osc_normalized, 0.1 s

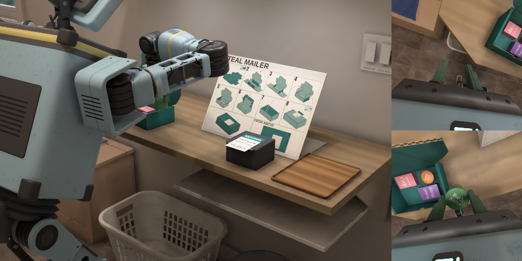R 476 -61 133, 13 -3 -99, -22 -97 0, 53. L 394 319 159, 35 0 -94, 0 -100 0, 41. Base. Camera -896 -1200 738, 75 54 -38, 58 -82 -2

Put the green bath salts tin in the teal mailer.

[0.032, 0.139, -0.009, 0.000, 0.000, 0.000, 0.07, 0.000, 0.000, 0.000, 0.000, 0.000, 0.000, 0.26, 0.000, 0.000, 0.000]
